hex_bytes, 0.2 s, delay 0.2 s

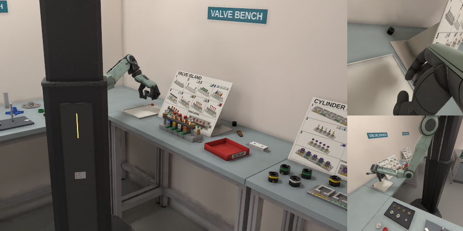R -133 589 2093, 1 100 -1, 96 -1 -28, 15, tips 22 33 129, 24 80 131, 8 53 90, -13 49 80. Base. Camera 666, 1 31 95, 100 -3 0

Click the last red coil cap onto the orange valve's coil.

9D77AE8527F9804836DEA800800800800800800800800800800800800800800800
